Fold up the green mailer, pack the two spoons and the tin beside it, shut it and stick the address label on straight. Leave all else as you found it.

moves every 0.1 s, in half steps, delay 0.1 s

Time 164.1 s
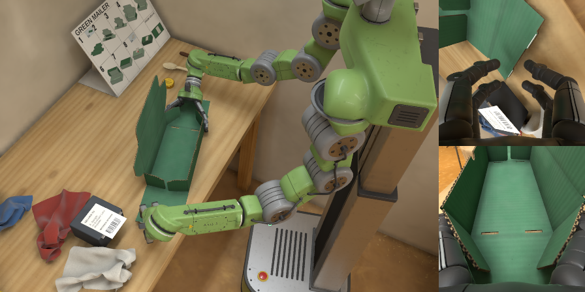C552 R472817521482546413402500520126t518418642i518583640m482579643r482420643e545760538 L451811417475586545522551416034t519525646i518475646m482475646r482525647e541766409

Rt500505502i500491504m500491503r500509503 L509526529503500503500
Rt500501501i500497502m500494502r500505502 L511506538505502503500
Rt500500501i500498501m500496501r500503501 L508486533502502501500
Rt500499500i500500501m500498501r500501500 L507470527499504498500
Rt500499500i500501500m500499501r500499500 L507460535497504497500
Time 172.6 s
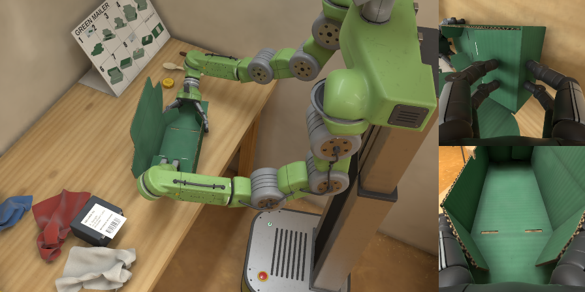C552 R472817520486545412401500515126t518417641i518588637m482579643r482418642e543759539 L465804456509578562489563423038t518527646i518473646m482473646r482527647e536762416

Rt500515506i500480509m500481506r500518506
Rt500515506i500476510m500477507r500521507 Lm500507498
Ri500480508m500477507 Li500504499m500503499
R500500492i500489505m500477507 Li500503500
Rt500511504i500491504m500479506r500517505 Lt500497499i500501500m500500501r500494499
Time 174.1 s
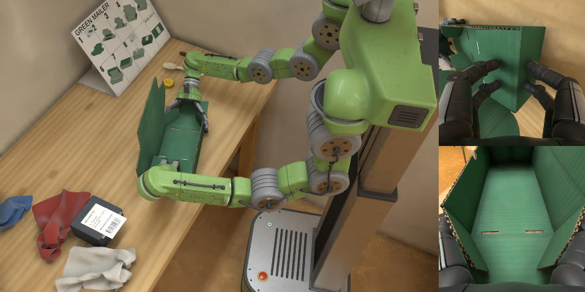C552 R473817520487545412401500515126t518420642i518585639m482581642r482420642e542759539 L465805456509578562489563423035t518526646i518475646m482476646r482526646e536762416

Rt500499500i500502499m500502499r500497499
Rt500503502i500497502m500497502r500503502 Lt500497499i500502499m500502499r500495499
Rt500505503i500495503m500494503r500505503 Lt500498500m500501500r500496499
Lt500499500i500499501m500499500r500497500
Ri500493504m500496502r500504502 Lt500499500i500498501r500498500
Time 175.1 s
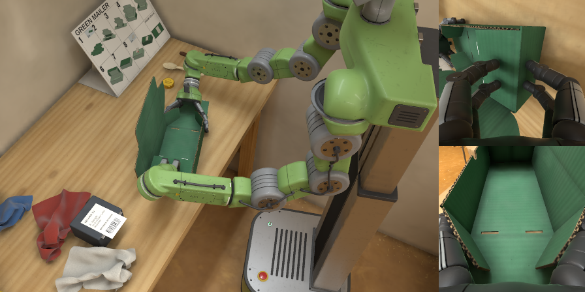C552 R473817520487545412401500515126t518419642i518586638m482580642r482420642e542759539 L465805456509578562489563423036t518527646i518475646m482475646r482526646e536762416

Rt500504502i500493504m500496502r500504502 L502502501496500499500
Rt500505502i500492504m500495502r500506502 L503504505481500501500
L504504509464500505500t500496499
Rm500496502r500504502 L506506510455500507500t500498500i500502500m500503500r500495499
Rt500504502i500492504m500494503r500505502 L506514510455500505500t500497499i500503500m500503500r500494498
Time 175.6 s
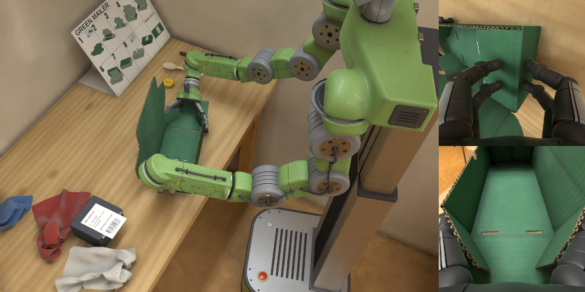C552 R473817520487545412401500515126t518420642i518585639m482580642r482421642e542759539 L465804457506587548487549414030t518524646i518478644m482478644r482524646e537761418

Ri500491505m500492504r500506503 L506530508458500503500i500503501r500494499
Rt500505502i500490505m500490504r500507503 L506546508458500503500t500496499i500504501m500504501r500492499
Rt500505502i500489505m500488504r500508503 L505560503460500502500t500495499
R496502499500500500500t501503501i500493503m500491503r500504501 L495502497507500498500r500490498
L489490503508500500500t500494499i500503502m500502502r500490497
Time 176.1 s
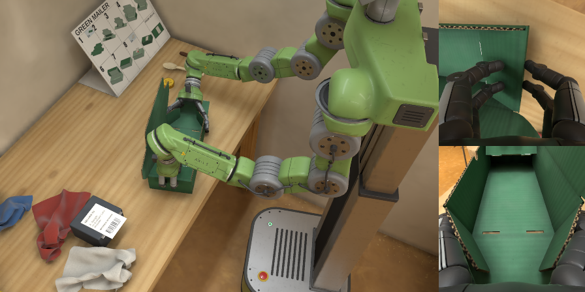C552 R474817520487545412401500515126t518422643i518582641m482580643r482422643e542759539 L466808457503598519485519403027t518524646i518481643m482481644r482524646e536760425

Rt500504502i500497502r500506502 Li500504499m500505499
Li500505499m500503499r500493498
Lt500496499m500502500
Rt500503502i500497502m500494503r500504502
Rt500500501i500501500m500497502r500500501 L502498501i500502499m500501500r500494498
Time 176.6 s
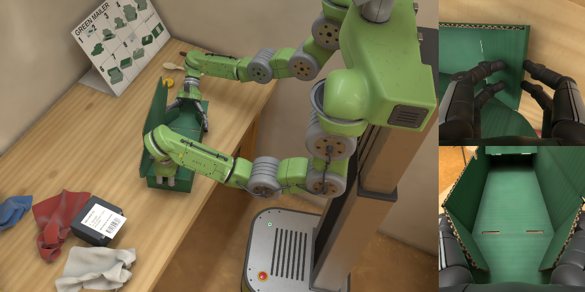C552 R473817520486544412401499515126t518422643i518583640m482580642r482422643e542759539 L464804458502597524486524404024t518522646i518483644m482483645r482522646e536759424

Rt500499500i500501499m500499501r500498500 L501498498507502498500t500499500i500501500m500500499r500498500
Rt500499500i500502499m500499500r500497499 L503498495516502496500t500501500i500499500m500499500r500500499
Rm500500499r500497499 L503502497518502496500i500498500r500501500
Rm500501500r500498499 L502504499515500498500t500499500i500499500r500499500
Rt500501500m500501499 L503506503513500499500t500500499i500499500m500499500r500499500
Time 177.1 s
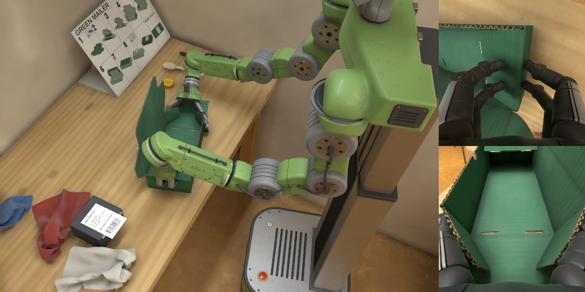C552 R473817520487545412401500515126t518417642i518588638m482581642r482418642e542759539 L464804458504595532485533407026t518524646i518482644m482483644r482524646e536759423

Ri500499500m500501500r500499499 L503510503511500499500t500502500i500498500m500497500r500501500
L503512505509500498500t500508500i500490501m500488501r500507500
Rt500502501i500496502m500498501r500502500 L502514507507500498500t500504501i500492502m500490502r500504500
R501500496t500505503i500490505m500493503r500507503 L502510507507500498500t500509501i500486502m500486502r500508500
L503508503i500489502m500494501r500505500
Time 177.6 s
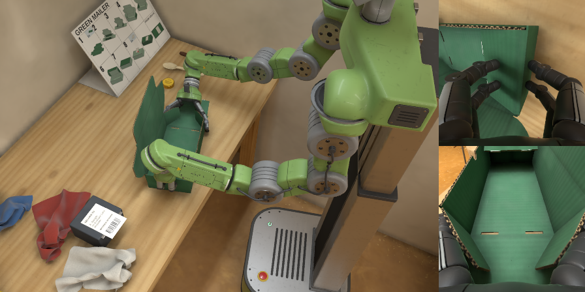C552 R473817520487545412401500515126t518418641i518588637m482582642r482419641e542759539 L464806459506592539486540409041t518531646i518474645m482473646r482531646e536760421

L503508503t500510500i500485501m500492501r500509500
Rt500505502i500494503 L503508503t500504500i500491500m500496500r500506500
Rm500495502 L501506502i500497500m500494501r500507500
Rt500506502i500493504m500493503r500506502 L501506502t500497500i500503500m500499500r500499500
Rt500506503i500491505m500492504r500507503 L501508502493500502500t500495499i500508499m500508499r500491499
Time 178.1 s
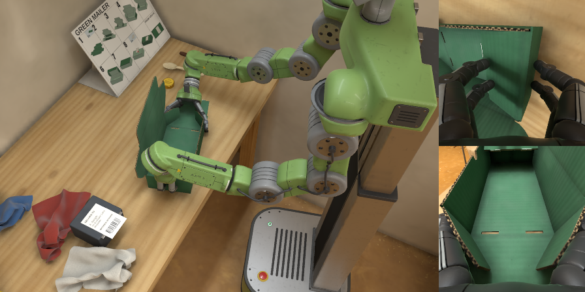C552 R473817520487545411401500515126t518420642i518585639m482580642r482420643e542759539 L465808460506591541486541410063t518539647i518460647m482464647r482540646e536761421

Rt500507503i500490505m500490504r500509503 L502510501487500503500t500494499i500509499m500511498r500489499
Rt500506503 L502512501485500502500t500494499i500508499m500512498r500490499
Rt500504502i500494503m500494502r500505502 L502514501485500502500t500495500i500506499m500508499
Rt500502501i500498501m500497501r500502501 L502514501485500502500t500496500
Rt500501500i500501500m500498500r500499500 L502514501485500502500i500502500
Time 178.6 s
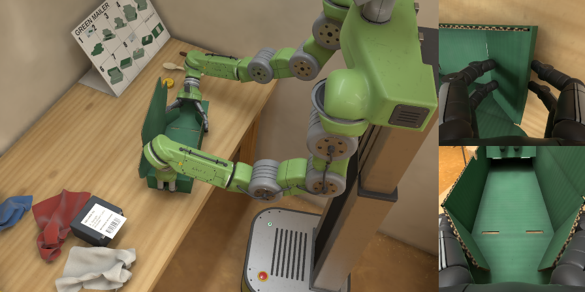C552 R473817520486545412401500515126t518421643i518583640m482580643r482422643e542759539 L464810460504595531485531406049t518534646i518469646m482471646r482534646e536761423

Rt500500501i500502499m500499500r500498499 L502514499487500501500
Rt500499500m500501500r500498499 L502514499489500501500
Rm500500501 Lm500501501
Rm500501500 L502506499m500502500r500497500
hold
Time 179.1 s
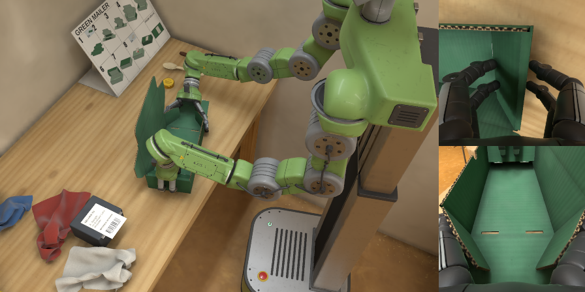C552 R473817520487545412401500515126t518418642i518587638m482582642r482419642e542759539 L464813459502598521485521403045t518532646i518471646m482474645r482531645e536762425

Rt500502501i500497502m500499500 Lt500493499i500507499m500509499r500490499
Rt500505502i500493504m500495502r500504502 L502502499498500499500t500492499i500509499m500510499r500489499
Ri500491505m500494503r500506503 L503504497494500500500t500492499i500510498m500511498r500488498
Rt500505502 L505506497489500501500t500493499i500507498m500511497r500488498
Rm500495502 L505508495489500501500t500493498i500506498m500510496r500488497
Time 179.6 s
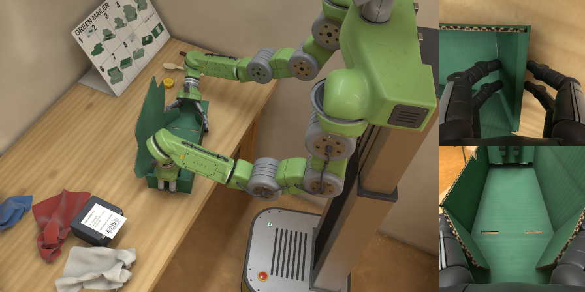C552 R473817520487545412401500515126t518419642i518586639m482580643r482420642e542759539 L464814458502598518485518403032t518526646i518479645m482479645r482526645e537762425

Rr500504502 L505510497487500501500t500490498i500508498m500513496r500484496
Rt500504502m500494502r500505502 L503512497485500502500t500490498i500509498m500513496r500484496
Rm500495502 L502514499481500503500t500490498i500510497m500513496r500484496
Rt500503502i500494503m500496502r500504502 L502512499483500502500t500492498i500509497m500511497r500485496
Rt500502501i500496502m500498501r500502501 L502508501487500501500t500491498i500509497m500511497r500484496
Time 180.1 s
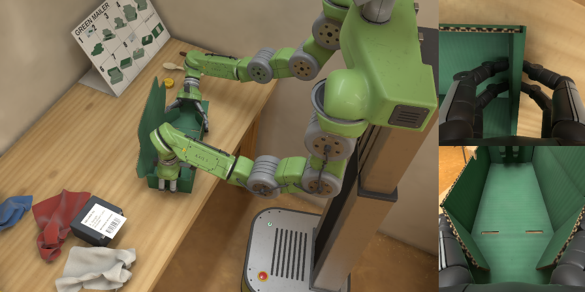C552 R473817520487545412401500515126t518420642i518585639m482580643r482421643e542759539 L464816457499600503485503401011t518517644i518490642m482491642r482516643e537762427

Rt500501501i500497501m500499500r500501500 L502506499t500490497i500509497m500511497r500483495
Ri500499501m500501500r500499500 L502502499t500490497i500509497m500511496r500483495
Rt500501500i500500501m500501499r500498499 L503502497t500490497i500510496m500513495r500482494
Ri500500501 L503504497t500490496i500512494m500515493r500482493
Rt500501501i500498501 L503504495t500490496i500514493m500517492r500481492
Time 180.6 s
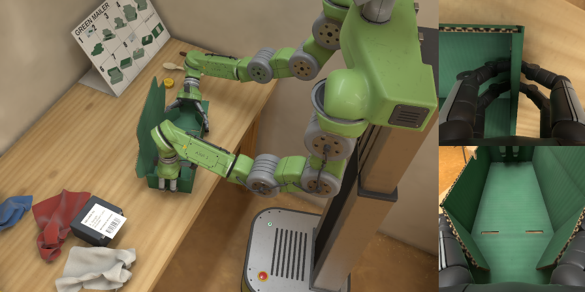C552 R473817520487545411401500515126t518418642i518588638m482581642r482419642e542759539 L464816456499600500485499401004t518513644i518492642m482492643r482512643e536762428

Ri500496502 Lt500489495i500516492m500518491r500480492
Rt500504502i500491504m500494503r500506502 L502506494i500517491m500519490r500480491
Rr500506503 Lt500488494i500519490m500520489r500479490
Rt500506503m500494503r500506503 Lt500487494i500520489m500521489r500478490
L503506497i500521488m500522488r500477489
